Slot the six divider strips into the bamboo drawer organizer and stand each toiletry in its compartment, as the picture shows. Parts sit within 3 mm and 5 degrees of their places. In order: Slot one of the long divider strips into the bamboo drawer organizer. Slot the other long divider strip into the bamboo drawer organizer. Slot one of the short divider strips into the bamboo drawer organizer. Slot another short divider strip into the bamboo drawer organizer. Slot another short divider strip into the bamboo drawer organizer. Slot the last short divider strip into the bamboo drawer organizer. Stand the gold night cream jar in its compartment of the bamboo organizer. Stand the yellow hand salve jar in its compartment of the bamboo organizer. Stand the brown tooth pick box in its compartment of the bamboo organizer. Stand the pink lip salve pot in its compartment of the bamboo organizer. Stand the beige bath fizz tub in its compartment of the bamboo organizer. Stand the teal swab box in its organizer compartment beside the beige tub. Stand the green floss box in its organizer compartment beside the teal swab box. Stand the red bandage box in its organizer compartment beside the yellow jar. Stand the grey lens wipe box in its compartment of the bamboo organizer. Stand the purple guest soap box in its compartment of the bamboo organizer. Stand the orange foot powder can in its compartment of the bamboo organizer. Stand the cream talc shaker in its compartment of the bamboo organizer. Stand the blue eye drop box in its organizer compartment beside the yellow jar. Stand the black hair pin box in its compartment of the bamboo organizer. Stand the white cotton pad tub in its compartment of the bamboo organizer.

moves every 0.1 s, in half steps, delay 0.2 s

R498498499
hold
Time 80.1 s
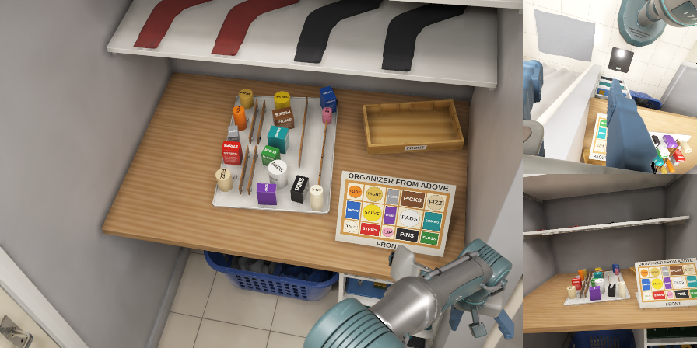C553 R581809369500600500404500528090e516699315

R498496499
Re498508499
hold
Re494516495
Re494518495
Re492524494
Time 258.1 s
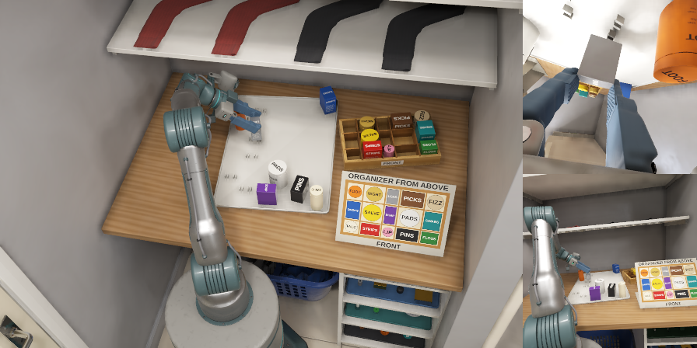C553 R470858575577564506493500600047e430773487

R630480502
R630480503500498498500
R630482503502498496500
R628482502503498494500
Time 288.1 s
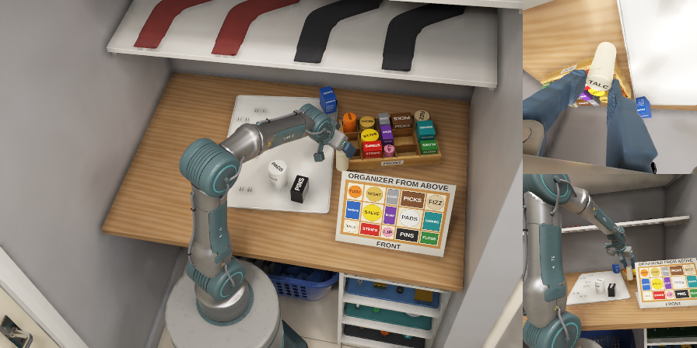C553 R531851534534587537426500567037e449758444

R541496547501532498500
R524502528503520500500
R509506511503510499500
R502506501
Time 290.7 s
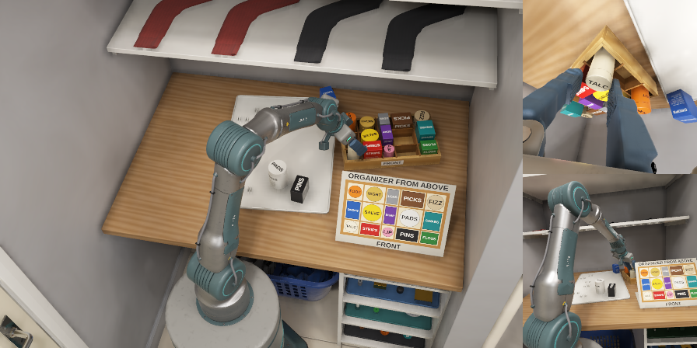C553 R542863547542587528447498585043e462765463

R497476501
R496466502501498498507
R492468514502492497500
R487478530503482495500
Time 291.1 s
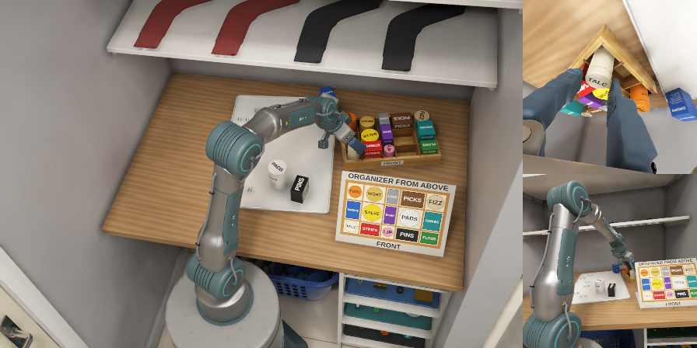C553 R542861547542587528447498585043e461764462

R481486554505466491500
R472486573509454490500
R468488579510450490500
R470488576511452491500
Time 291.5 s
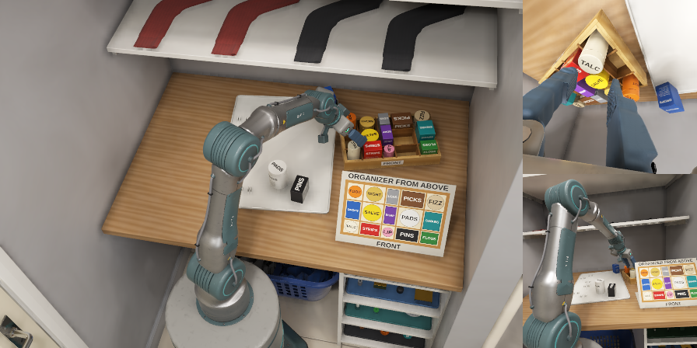C553 R540856553541584535437498577050e460764462

R472490570512454492500
R472492566511456494500
R472492565510456494500
R470492567511456494500
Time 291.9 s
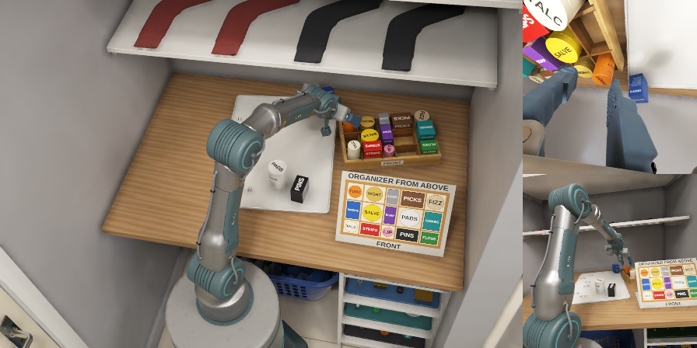C553 R534855569531579553414499551050e462765465

R466492575512450497500
R461492583515444500500
R458492591518440500500
R458492590520440500500
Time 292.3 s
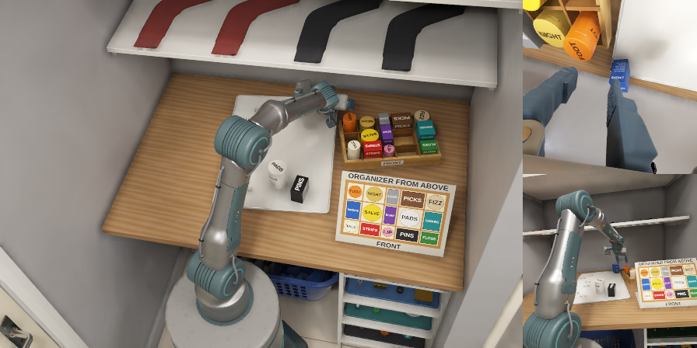C553 R528854584514574565402500521050e467769471

R465494572516452500500
R475500550512466501500
R483510525508480502500
R492518508
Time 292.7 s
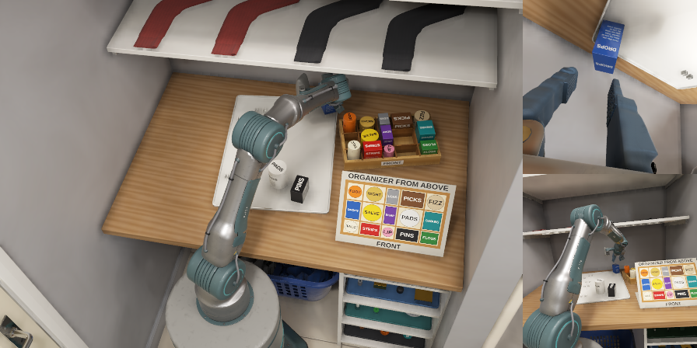C553 R521853602487567573402501482050e475778482

R496512499
hold
hold
R498498499
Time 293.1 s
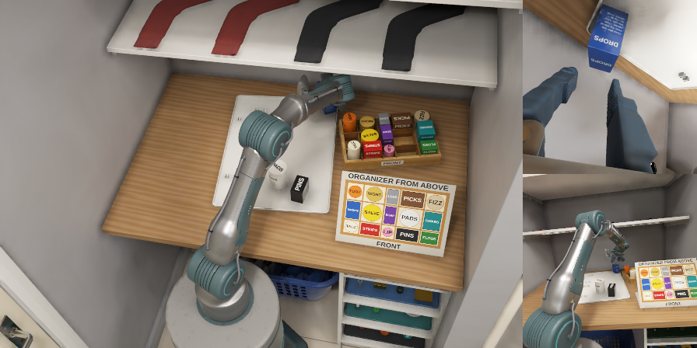C553 R519856605480564574404501473050e478782486

R498500499
R498508499
R498518499
R496526499
R497528497
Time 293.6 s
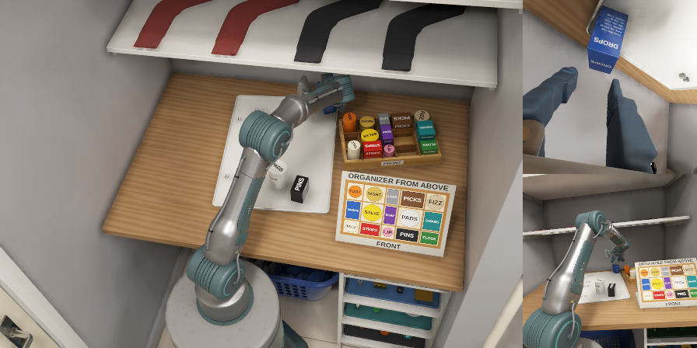C553 R519857605480564574404501474050e478782486

R501520498
R504510499500500500486
R502504501
hold
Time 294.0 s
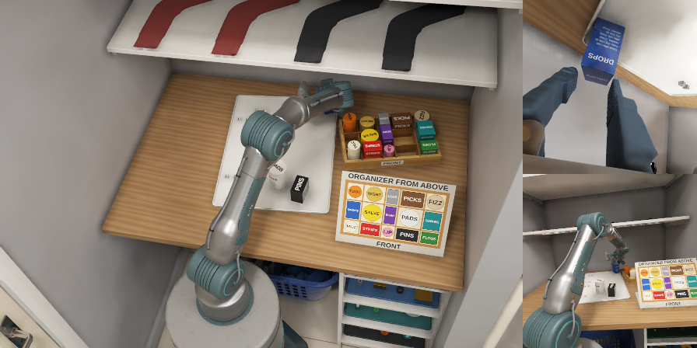C553 R519863605480564574404501474050e479783487

hold
R496496499
R496484499500500500496
R497472495
